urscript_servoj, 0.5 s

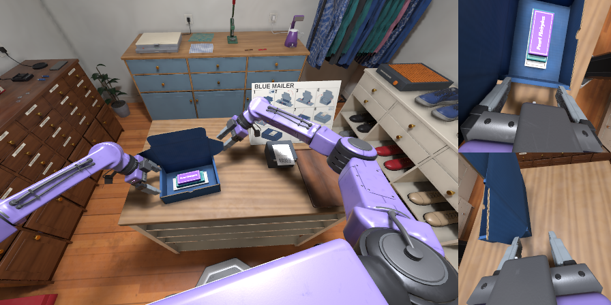R joints 70 40 104 72 -42 -76 -48, 600 -123 985, 2 70 -71, 100 -3 0, 57. L joints 79 53 86 96 -59 -75 -34, 515 169 939, -1 -39 -92, -100 5 -1, 94. Torso joints 827. Base. Head -16 52. Camera 119 -22 1537, 59 -17 -79, -27 -96 0
servoj([1.2156, 0.7060, 1.8074, 1.2565, -0.7298, -1.3303, -0.8368]) # right
rq_move(100) # right
servoj([1.3750, 0.9168, 1.5056, 1.6737, -1.0226, -1.3057, -0.5890]) # left
rq_move(1) # left
set_torso([0.827])
set_base([0.000, 0.000, 0.0000])
set_head([-0.2743, 0.9068])

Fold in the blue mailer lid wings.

servoj([1.2068, 0.6929, 1.7902, 1.3727, -0.8046, -1.2508, -0.7524]) # right
rq_move(99) # right
servoj([1.3657, 0.9040, 1.4949, 1.6573, -1.0394, -1.3012, -0.5853]) # left
rq_move(0) # left
set_torso([0.826])
set_base([0.000, 0.000, 0.0002])
